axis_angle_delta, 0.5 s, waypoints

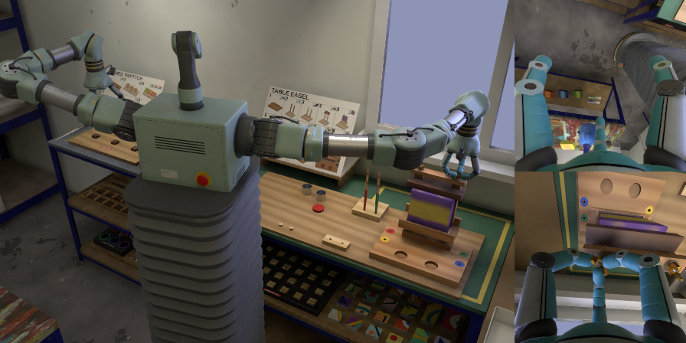R 327 -736 316, 0 0 -100, 62 79 0, 13, tips 0 -19 132, 11 6 133, -11 4 131. L 243 459 441, 0 0 -100, 48 -88 0, 142, tips 0 82 147, 71 -41 147, -71 -41 147. Base. Camera -1136 -600 1131, 81 29 -50, 32 -95 -3

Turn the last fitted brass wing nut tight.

right position: -0.2 -0.1 -0.1; rotation: 0.00 0.00 -1.00 70.4; gripper: 0.0; thumb: 0.0 0.6 -0.3; index: -1.1 -0.7 -0.8; middle: 0.8 -0.3 -0.5
left position: 0.0 -0.1 0.0; rotation: -0.94 0.28 -0.18 0.1
base: 0.0 0.0 0.0
